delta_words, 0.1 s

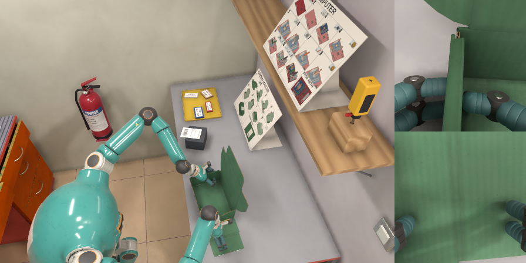R 31 1384 623, 18 98 2, 25 -2 -97, 91, tips 0 -55 146, 12 53 147, -12 54 147. L 23 1380 946, 66 73 19, 27 0 -96, 8, tips 0 9 126, 12 -16 130, -12 -16 130. Base. Camera 1404, -4 73 68, 100 5 0

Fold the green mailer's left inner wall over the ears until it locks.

R down 13 tipleft 1 close 15t500502500i500501500m500489502 L right 5 down 18 away 4 tipaway 1 tipright 2 open 3t500502500i500499500m500499500 B500500500
